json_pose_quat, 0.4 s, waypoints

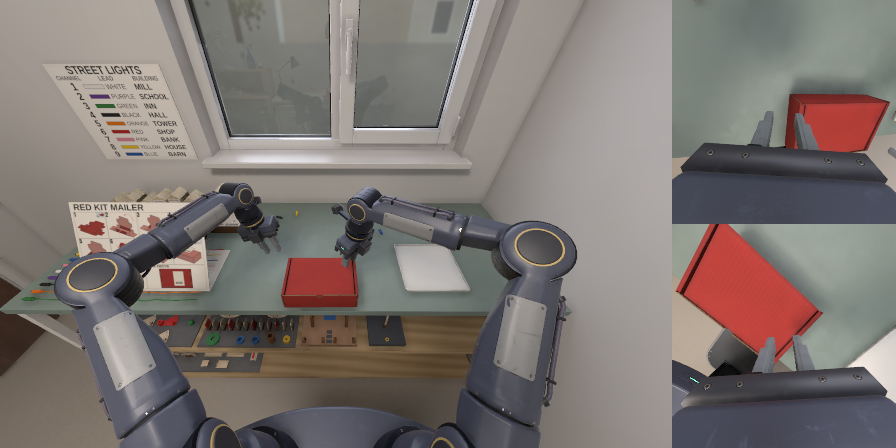R 511 -40 883, 8 13 -99, 72 -69 -3, 25. L 577 212 864, 3 -25 -97, -1 -97 25, 30. Base. Head 0 40. Camera 58 0 1411, 76 0 -65, 0 -100 0
{"right": {"position": [0.511, -0.040, 0.883], "rotation": [0.045, -0.918, -0.389, -0.064], "gripper": 0.025}, "left": {"position": [0.577, 0.212, 0.864], "rotation": [0.128, 0.992, -0.001, 0.015], "gripper": 0.030}, "base": [0.000, 0.000, 0.000], "head": [-0.001, 0.700]}

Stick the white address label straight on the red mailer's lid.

{"right": {"position": [0.552, -0.122, 0.885], "rotation": [0.068, -0.975, -0.181, -0.110]}, "left": {"position": [0.544, 0.238, 0.877], "rotation": [0.001, 1.000, -0.001, 0.015]}}
